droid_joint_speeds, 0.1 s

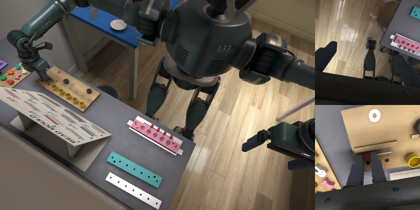R joints 99 100 -114 83 -89 74 170, 288 -642 38, 1 0 -100, 12 99 0, 14. L joints 127 49 -97 98 117 -108 51, 416 242 359, 0 1 -100, 0 -100 -1, 110. Torso joints 363. Base. Camera 635 -37 773, -50 -6 -86, -34 93 13

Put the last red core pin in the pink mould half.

[0.05, 0.11, 0.32, 0.13, -0.10, 0.36, 0.03, 0.91, 0.00, 0.01, 0.00, 0.01, 0.00, 0.00, 0.00, 0.00, 0.000, 0.000, 0.000, 0.00]
